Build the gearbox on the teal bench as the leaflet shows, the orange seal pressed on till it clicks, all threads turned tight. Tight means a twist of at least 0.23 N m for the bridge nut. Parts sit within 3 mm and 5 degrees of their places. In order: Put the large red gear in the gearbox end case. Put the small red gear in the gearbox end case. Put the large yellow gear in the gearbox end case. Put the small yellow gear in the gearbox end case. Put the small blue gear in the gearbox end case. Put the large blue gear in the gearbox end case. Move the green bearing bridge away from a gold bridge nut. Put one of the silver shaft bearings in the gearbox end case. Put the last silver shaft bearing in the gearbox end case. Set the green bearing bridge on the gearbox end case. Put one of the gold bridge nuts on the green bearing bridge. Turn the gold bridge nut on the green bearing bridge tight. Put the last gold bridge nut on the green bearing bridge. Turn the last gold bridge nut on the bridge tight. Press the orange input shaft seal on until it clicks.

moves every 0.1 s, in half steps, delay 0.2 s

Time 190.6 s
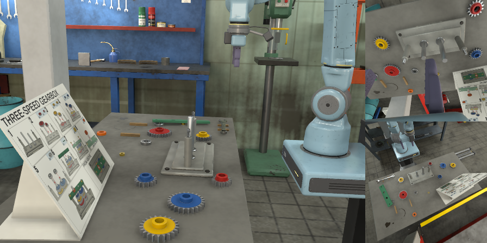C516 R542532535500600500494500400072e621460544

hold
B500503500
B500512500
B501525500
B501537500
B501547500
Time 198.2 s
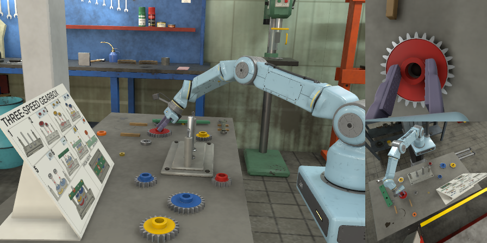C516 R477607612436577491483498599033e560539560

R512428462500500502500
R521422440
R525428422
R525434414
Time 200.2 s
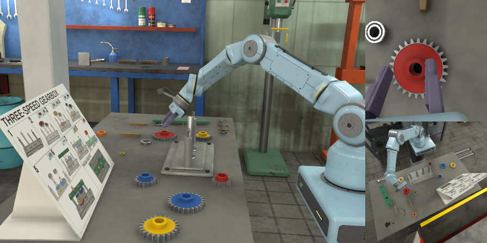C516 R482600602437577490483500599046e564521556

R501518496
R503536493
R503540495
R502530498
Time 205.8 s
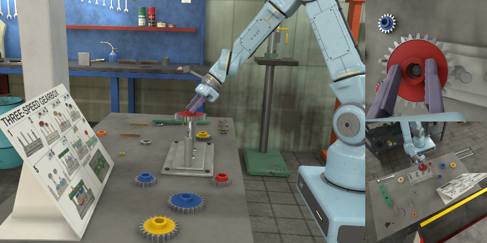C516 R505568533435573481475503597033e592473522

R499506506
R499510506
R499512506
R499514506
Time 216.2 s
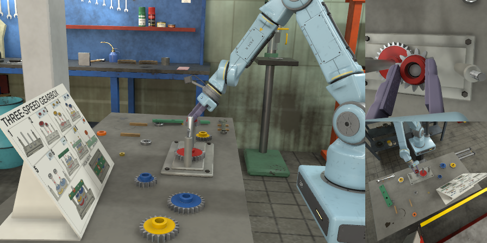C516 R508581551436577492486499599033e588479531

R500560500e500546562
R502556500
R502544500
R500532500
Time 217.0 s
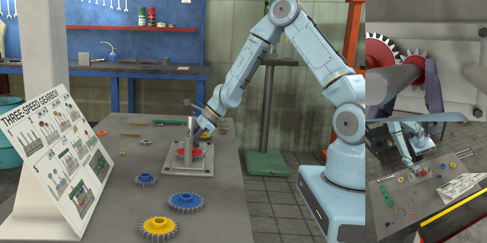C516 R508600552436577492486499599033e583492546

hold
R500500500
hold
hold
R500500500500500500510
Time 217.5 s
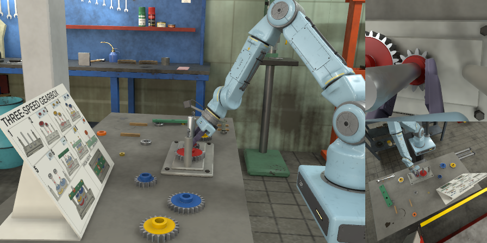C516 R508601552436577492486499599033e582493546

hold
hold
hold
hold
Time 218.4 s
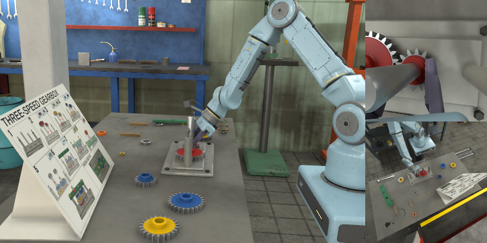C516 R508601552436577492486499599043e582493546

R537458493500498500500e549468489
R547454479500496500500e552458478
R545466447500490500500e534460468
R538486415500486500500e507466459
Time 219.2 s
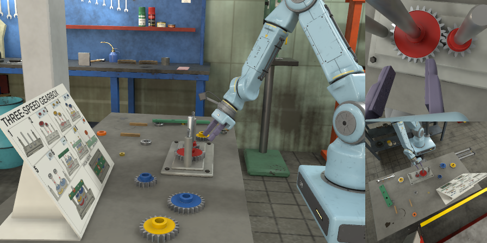C516 R520591536437577485476499597043e592481537

R474506395500478500500e453500464
R469504398498478500503
R467502401498478500500
R463500400500478500500
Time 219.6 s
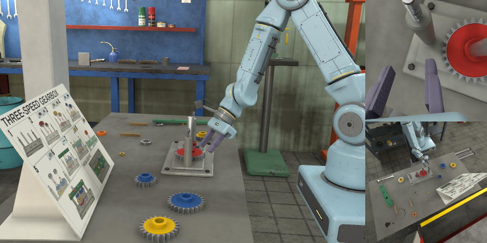C516 R516593510441577474459499591043e581479527

R459498403500478500500
R457496401500476500500e460516478
R455496402500476500500
R456496405498478500500
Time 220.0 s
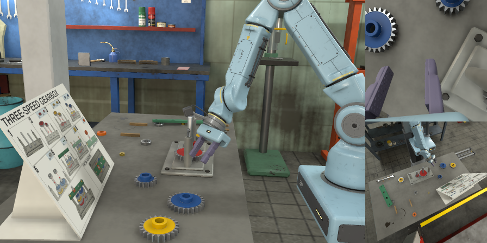C516 R507592488446577465444499583046e571481519

R455494402498478500500
R458496405500478500500
R459498403500480500500
R459500403500482500500
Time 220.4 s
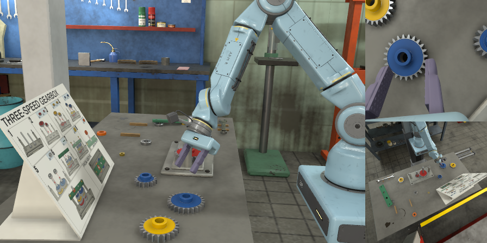C516 R497592467453577456431500572046e562485515

R461504400500482500500
R466510403500482500500
R471518408498488500500
R475526418498494500500
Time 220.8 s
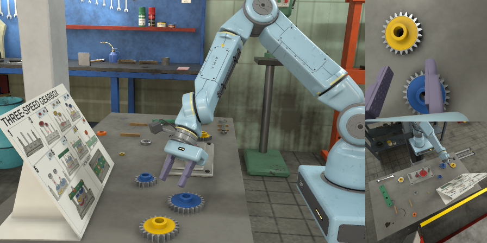C516 R488592446460577450422500562046e551494512

R483530434500496500500
R489528460
R496516482
hold
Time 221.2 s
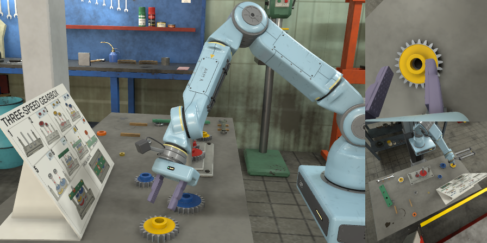C516 R483598430463577448418500558046e542501500

hold
hold
R498520502
R499538504
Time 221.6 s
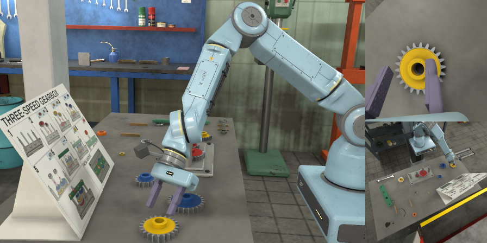C516 R483599428463577448419500558046e541501495

R500542502e487514472
R504530499
R502516500
hold
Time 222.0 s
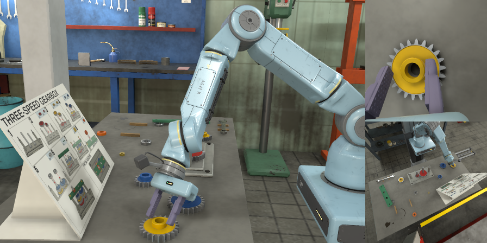C516 R483606429463577448419500558046e539503491

hold
R500500500500500500477
hold
hold
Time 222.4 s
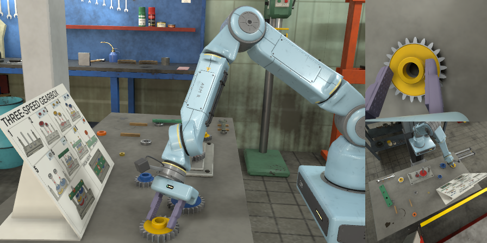C516 R483608429463577448419500558046e538504489

hold
hold
hold
hold
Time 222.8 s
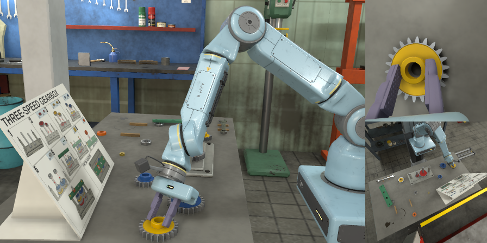C516 R484608429463577448418500558033e538504489

hold
R502476510
R505452523500502500500
R514438550498510500500
R524440577498516500500
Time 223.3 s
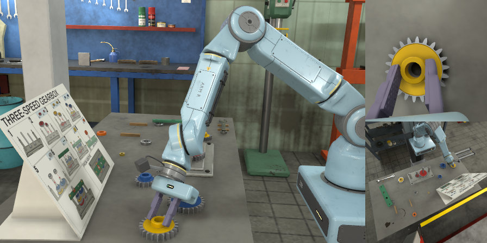C516 R484606429463577448418500558033e539503491

R529444592500520500500
R530450596500524500500
R530454596500526500500e565448532
R531454598500526500500e568454538
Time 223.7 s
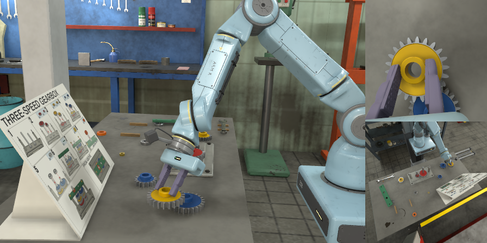C516 R488594444457577452425500566033e550491500

R531454598500526500500
R530454596500528500500
R529452598498528500500
R527454599498528500500
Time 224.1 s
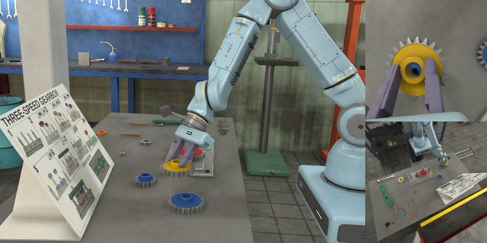C516 R495584465449577461439499579033e565480506

R523460591500526500500
R519462584500522500500
R516466580500520500500
R513466585498522500500
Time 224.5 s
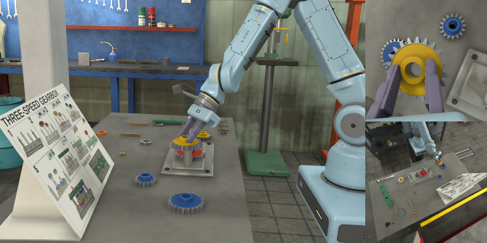C516 R501575486442577473457500590033e581474514

R511468584498520500500
R509470594500522500500e556516563
R509472601500522500500e554516555
R507478603500516500500e552528566
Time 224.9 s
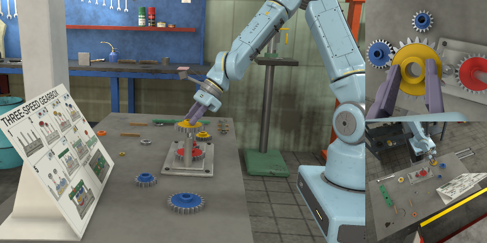C516 R504568504439577482471500596033e594475528

R506486599498512500500e547538569
R505498577e534538558
R505506550e520530543
R502506526e509518522
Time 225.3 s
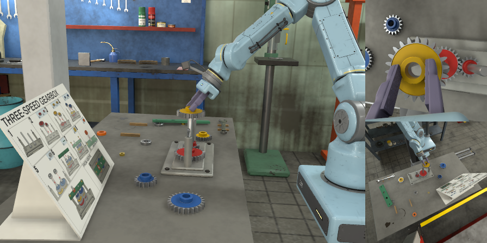C516 R506564526437577490484500599033e605480542

Re502506508
hold
hold
R500502498500490502500
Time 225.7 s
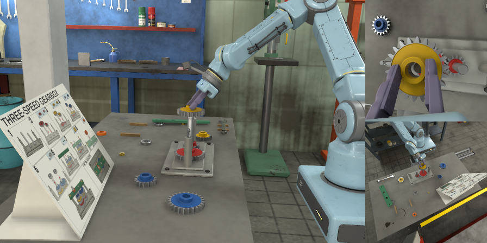C516 R506565533437577490485500599033e608485547

R497504497500480502500
R498510498498482500500
R498514498498490500500
R499516496
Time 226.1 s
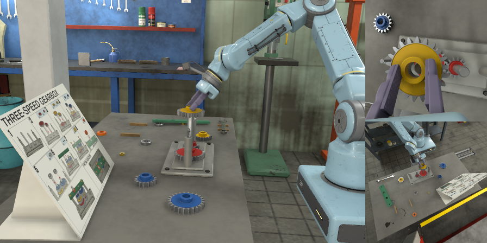C516 R506566533438577486477499597033e609489552

R502520498
R502528500
R502538500
R500550500
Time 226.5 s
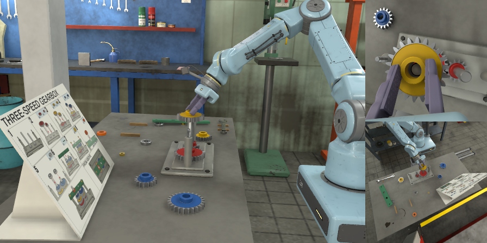C516 R506570532438577483473500596033e607493556

R500558500
R500560500
R502556500
R502544500
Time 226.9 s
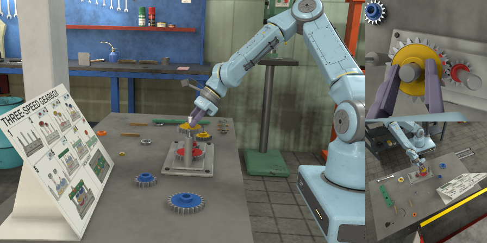C516 R505581532438577483473500596033e600492554

R502530500
R502524500
R502522500
R502512500
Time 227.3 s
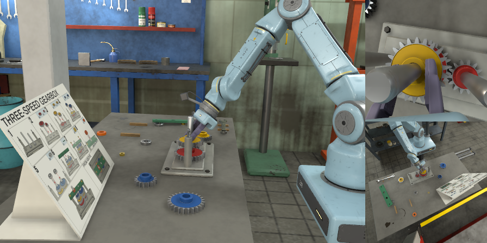C516 R505591533438577483473500596033e588489545

R502502500
hold
hold
R500500500500500500510
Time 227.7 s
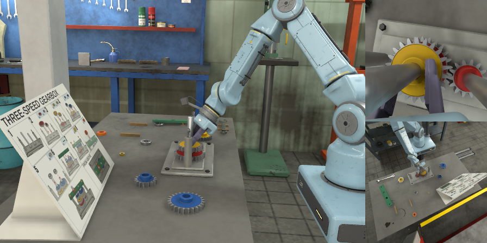C516 R505595533438577483473500596033e584489543

hold
hold
hold
hold
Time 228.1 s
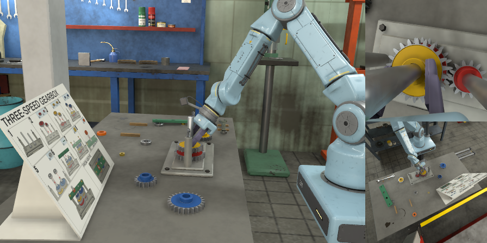C516 R505595533438577483473500596043e583489542

hold
R500498502
R503494503
R512482508
R523472509
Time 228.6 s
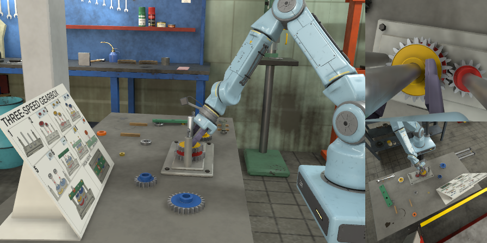C516 R505594533438577483473500596043e584489543

R531474520
R535482529
R540488538500502500500
R542496560500504500500
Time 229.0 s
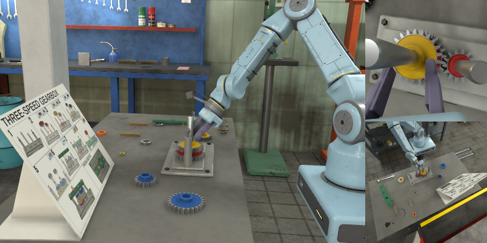C516 R510590535438577483473500596043e594489549

R541508581500504500503
R529516600498504500500
R512516604498506500500
R498516607500506500500
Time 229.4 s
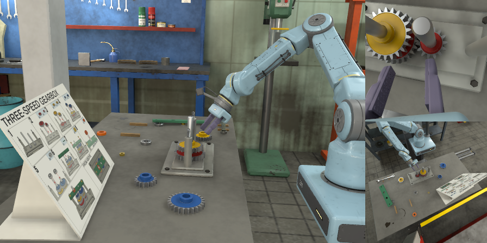C516 R520590551438577485476500597046e617504566

R492512607500506500500
R488512607500506500500
R488512609500506500500
R493516602
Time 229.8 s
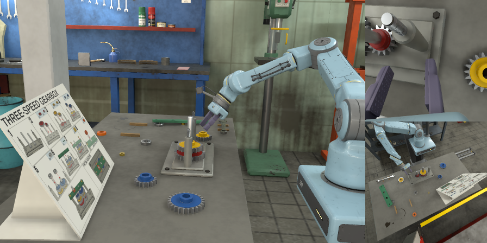C516 R519593574437577487480501598046e627524576

R499520595502504502500
R502526573
R503526551500502500500
R502518526
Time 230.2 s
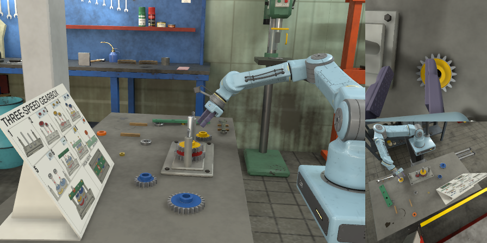C516 R519596596437576489483500599046e628538581

hold
hold
hold
R508520500
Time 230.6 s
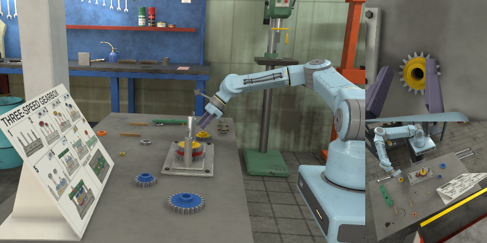C516 R519600600437577489483500599046e627543582

R515538501
R512540499
R505530497
R503518495
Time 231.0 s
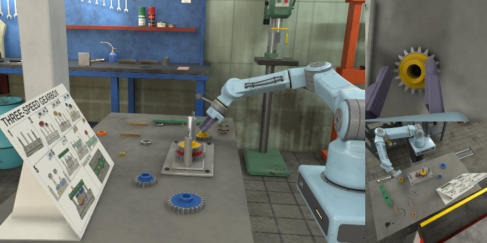C516 R521605601437577489483500599046e628546582

hold
hold
R498500500500500500478
hold
hold
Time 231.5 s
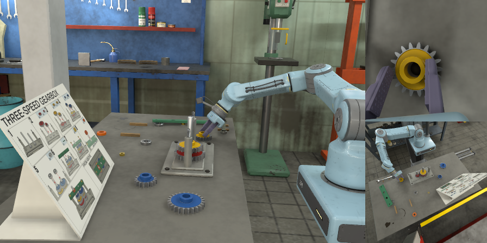C516 R522608600437577489483500599046e629548583

hold
hold
hold
hold
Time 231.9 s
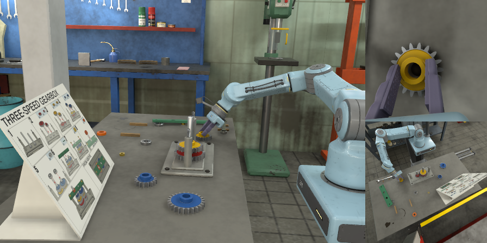C516 R522608600437577489483500599033e629548583

hold
R502474500
R501446496
R500420482e510448490
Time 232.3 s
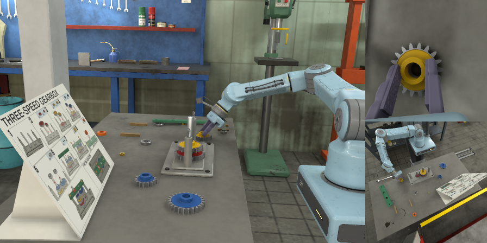C516 R522608600437577489483500599033e629548583

R503410467500502500500e513436485
R502406456e514428480
R502406448e511422475
R499414443
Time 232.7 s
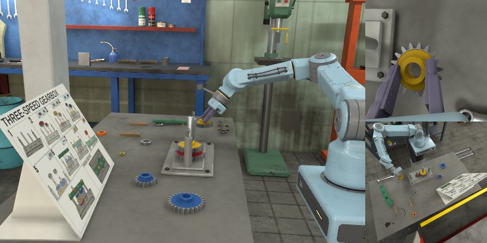C516 R522591595437577490484500599033e631537581

R495418435
R487432427
R477446419500500500500
R468466413
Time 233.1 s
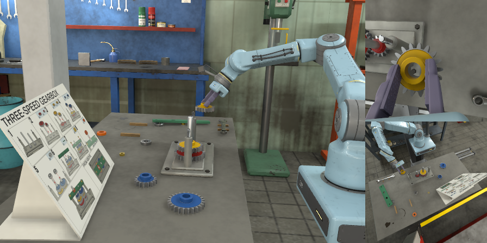C516 R521573582437577490484500599033e632520574

R459488411
R456510414
R460522423
R473526443
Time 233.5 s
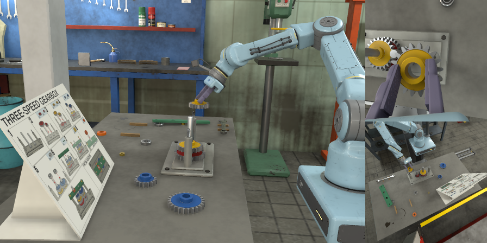C516 R513567563437577490484500599033e625506567

R485524462
R494514481
hold
hold
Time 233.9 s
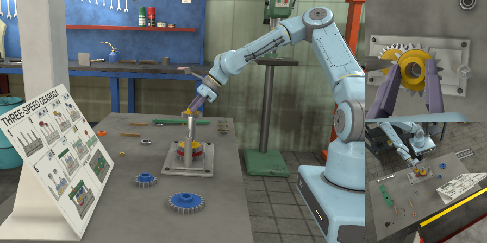C516 R508573552437577490484500599033e614499562

hold
hold
R502510500500496500500
R502520498500492502500
R502522500
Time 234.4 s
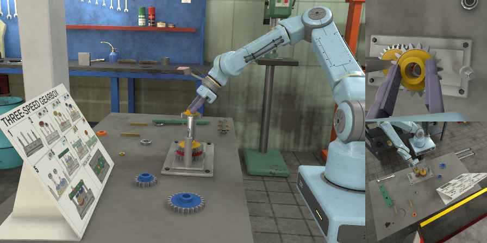C516 R507573552437577490484500599033e613499562

R502520500500498500500
R502528500
R500536500
R500544500
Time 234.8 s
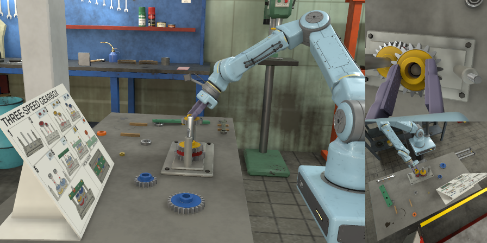C516 R508579551437576488480499598033e612502564

R500550502
R500544502
R502534502
R500528502
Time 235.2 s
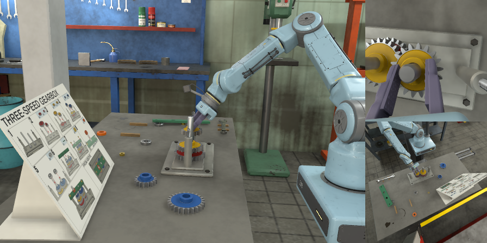C516 R508589551437577488480499598033e607503564

R500524502
R500512502
hold
hold
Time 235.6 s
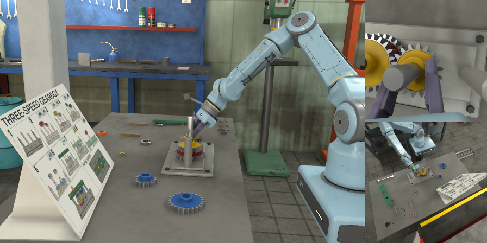C516 R508595551437577488480499598033e602503563

R500500502500500500510
hold
hold
hold
